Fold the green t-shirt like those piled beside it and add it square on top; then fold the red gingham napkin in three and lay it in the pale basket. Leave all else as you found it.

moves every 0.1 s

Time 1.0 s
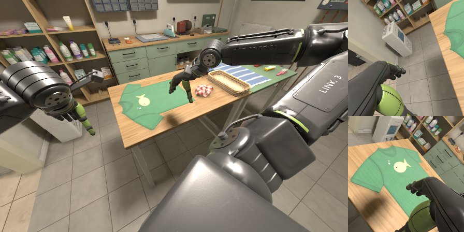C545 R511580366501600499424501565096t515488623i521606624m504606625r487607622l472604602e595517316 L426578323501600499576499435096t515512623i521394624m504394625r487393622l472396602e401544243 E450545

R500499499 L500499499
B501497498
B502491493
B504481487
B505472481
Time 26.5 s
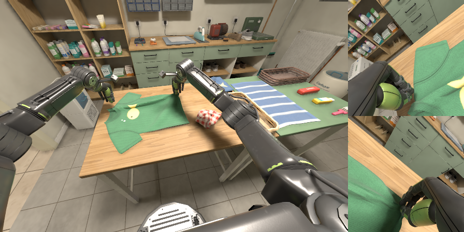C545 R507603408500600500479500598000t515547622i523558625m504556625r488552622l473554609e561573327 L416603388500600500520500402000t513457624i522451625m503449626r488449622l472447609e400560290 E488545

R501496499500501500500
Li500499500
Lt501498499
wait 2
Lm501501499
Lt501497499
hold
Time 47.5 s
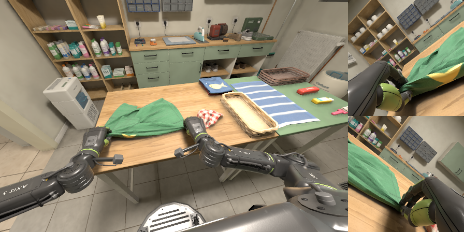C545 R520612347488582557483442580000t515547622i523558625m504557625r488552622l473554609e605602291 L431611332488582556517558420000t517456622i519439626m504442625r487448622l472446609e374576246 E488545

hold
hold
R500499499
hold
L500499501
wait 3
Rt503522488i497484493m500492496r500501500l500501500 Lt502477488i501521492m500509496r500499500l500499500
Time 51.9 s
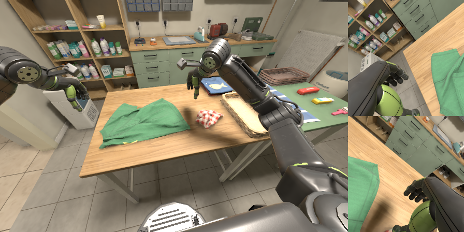C545 R526579374500600500479500598065t515507624i521587625m503586625r488587622l472589609e590570321 L408578352500600500520500402064t515493624i521413625m504413625r487413621l472411609e378554263 E488545

hold
L500499499
R499500498 L503500500
R496502495 L508502501
R494505493t500505500i500497500m501499500r500498500l501498500 L515505503t500496500i500502500m500501500r500502500l500502500
R492508491t501510500i500495500m501498500 L521508504t500491500i500505500m500502500
R490511490t500506500i500497500r500496500l500497500 L525511505t500494500i500503500m500501500r500504500l500503500
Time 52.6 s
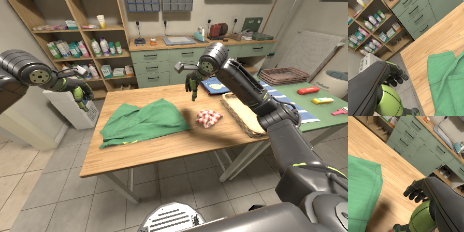C545 R524581371500600501479499598058t515511624i521584625m504585625r488586622l473587609e589572321 L414581353500600500520500402059t515489624i521416625m504414625r487414621l472413609e379555267 E488545

R489513489t501514499i500492500m500495500 L526513506t501485499i500508500m500505500
R489516489t500497500i500499500m500498500 L525515506t500503500i500501500m500503500
R489517490i500501500 L524516506i500499500e508504512
R490518491t499495501i500500501m500497500r500497500l500497500 L523518505t499505500i499500500m500503500r500503500l500504500
R491519492i500498500 L521519504i500502500
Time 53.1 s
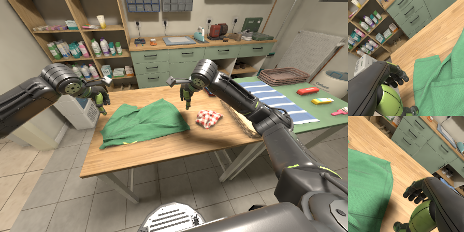C545 R517591366500600501479499598054t515513624i521581625m504582625r488582622l472584609e587577320 L427591357500600500520500402054t515487624i521419625m504418625r487417622l472416609e384559274 E488545

R492520492i500498500 L518520504r500503500
R493520493t500501500l500499500 L517520504
R494521494 L515521503
R495522494 L513522502
R496522495 L510521501
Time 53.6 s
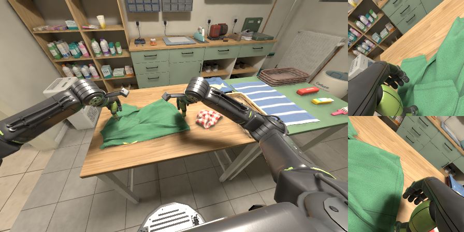C545 R514603363500600500479500598050t515514625i521579625m504579625r488580622l472582609e586584317 L436603359500600500520500402051t515486624i521421625m504420625r487420622l472419609e388565278 E488545

R496521496 L509521501
R497518497 L506518501
R498514498 L504515500
R499510499 L502510499e501503501
R500506499 L501506499e500500501
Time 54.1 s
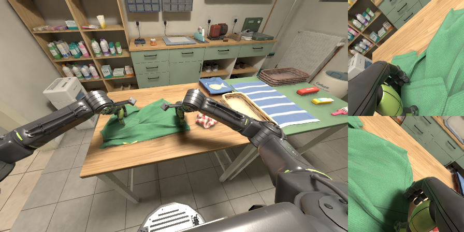C545 R512612362500600501479499598050t515514625i521579625m504579625r488580622l472582609e586589315 L439612359500600500520500402050t515486624i521421625m504420625r487420622l472419609e390569279 E488545

R501504499 L500504499
R501503499 L500504499
R500504499 L500504499
R500504499 L500504499
R500503499 L500503500
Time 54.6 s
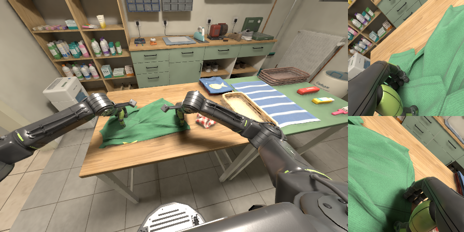C545 R512614362500600501479499598050t515514625i521579625m504579625r488580622l472582609e587589315 L439614359500600500520500402050t515486624i521421625m504420625r487420622l472419609e390569279 E488545

hold
hold
L501500499m500501500
Rm499501500 Lt500499501
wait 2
Rt501500500
hold
Rm500501501
hold
Rm501501501
R501503499 Lt500500499
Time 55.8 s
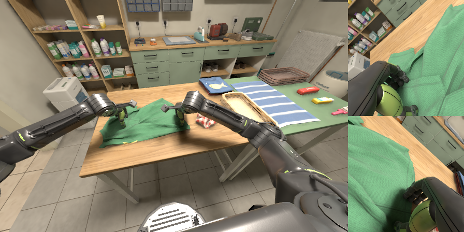C545 R512614362500600501479499598050t515514624i521579625m504579625r488580622l472582609e587589315 L439615360500600500520500402050t515485625i521421625m504421625r487420622l472419609e390569280 E488545

Re502498500
hold
Lm500500501
R500502499 L500500500
Rt501503500i500499500m500499500r500493500l500494500 Lt500497500i500501500m500501500r500506500l500505500
Rt501511498i500494499m500497499 L500501499t501488499i500506500m500503499l500506500
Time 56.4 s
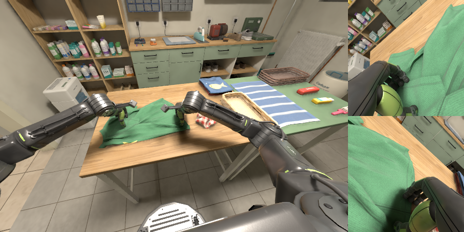C545 R512614362500600501479499598049t515515624i521579625m504579625r488577622l472578609e587589315 L439615360500600500520500402048t515485624i521421625m504421625r487423622l472421609e390570280 E488545

Rt501519497i500490499m500495499l500495500 Lt502480497i500510499m500505499
Rt501519497i500490499m500494499r500497500l500497500 Lt501482497i500510499m500506499r500503500l500503500
Rt500510499m500495500r500496500l500496500 Lt500490498r500504500l500503500
Rt500501501m500496501r500495500l500495500 Lt500499500i500502500r500502500l500502500
Rt499497501m500497500r500494500l500494500 Lt499509503i500497501m500499501r500498500l500498500
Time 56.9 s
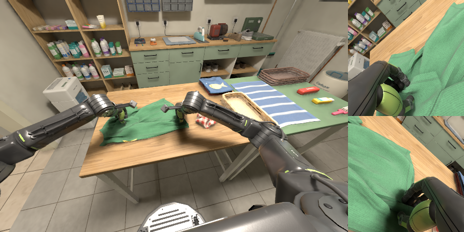C545 R512614362500600501479499598022t516533622i521569624m504572624r488570622l472572609e587589315 L439615359500600500520500402022t516467621i521432624m504427624r487429622l472426609e390570279 E488545

Rt499496501m500497500r500495500l500495500 Lt499514503i500493501m500497501r500495500l500496500
Rt499496501r500496500l500496500 Lt499514502l500496500
R501501499t500496501i500500501m500499501 Lt500512501i500496500m500497501
Rt500496501 Lt500509501
Rr500499500 Lt500507500m500498501
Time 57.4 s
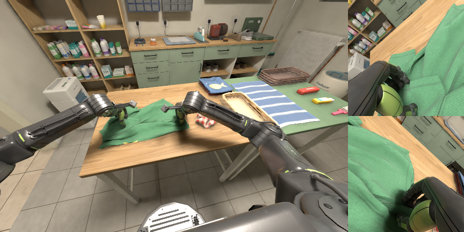C545 R512614362500600501479499598025t515528623i521568625m504569625r488564622l472567609e587589315 L439615359500600500520500402043t515483624i521424625m504425625r487424622l472422609e390570279 E488545

Rm500499500l500499500 Lt500502500i500502500m500500501r500502500l500502500
Rt500497501i500501500m499500500r500501500l500501500 Lt501493499i500503500m500501500r500506500l500506500
Rt500495501i500504500m500503500r500506500l500505500 Lt501483497i500507499m500503499
Rt500493501i500505501m500505501r500509500l500509500 Lt502475495i499510498m500505499
Rt500492501i500505501r500508500l501508500 Lt501481496m500505499r500502500l500502500
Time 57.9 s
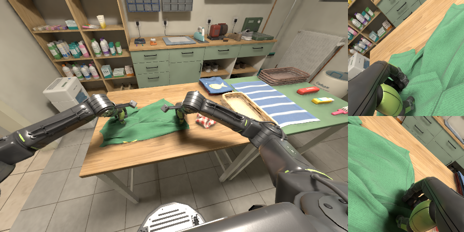C545 R512614362500600501479499598030t515526624i521570625m504571625r488569622l472571610e587589315 L439615359500600500520500402024t516469622i521432624m504428624r487430622l472428609e390570279 E488545

Rt499492500i500504500m500504500r500505500 Lt500494499m500504500r500503500l500503500
Rt499494500i500504500m500504500 Lt499503502i500501501r500505500l500505500
Rt500495500i500504500 Lt499507503i501499501m500502501r500505500
Rt500499500i500501500m500500501r500498500l500499500 Ll500503500
Rt501508499i500496499m500499500r500494500l500495500 Lt500506501i500498500m500501500r501500500l500500501
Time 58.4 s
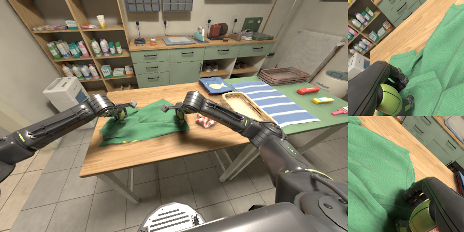C545 R512614362500600501479499598039t515520624i521574625m504574625r488573622l473575610e587589315 L439615360500600500520500402018t515466623i521434624m504432625r487436622l472433609e390570279 E488545

Rt501519496i500490498m500496499 Lt500508501i500496500m500498500r500496500l500496500
Rt502528492i499486497m500493498 Lt500511502i500494501m500497501r500493500l500493500
Rt502521494i499489498m500493499l500498500 Lt500510502m500496501r500494500
Rt501507499i500494500r500497500l500496500 Lt500509501r500496500
Rt499495503i500499501m500498501r500495500l500495500 Lt500507501m500497501
